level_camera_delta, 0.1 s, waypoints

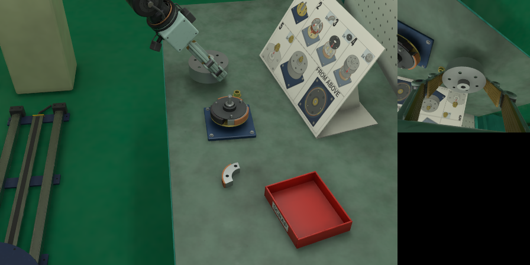R 8 923 1295, 50 83 26, -48 1 88, 121. Camera 999, -2 68 73, 100 3 0

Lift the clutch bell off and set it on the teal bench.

R493535526501496501486
